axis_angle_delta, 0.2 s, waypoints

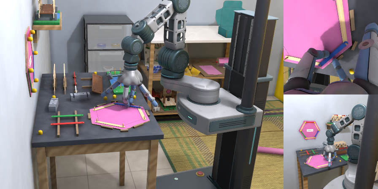R 412 -63 805, 2 -1 -100, -62 -79 0, 19, tips 0 -19 158, 123 0 140, 0 19 158, -123 0 140. Camera 903 1321 1442, -34 -86 -38, -93 35 4

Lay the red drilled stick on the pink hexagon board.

position: 0.4 0.2 1.6; gripper: 1.9; thumb: 0.0 0.0 0.0; index: 0.0 0.0 0.0; middle: 0.0 0.0 0.0; ring: 0.0 0.0 0.0
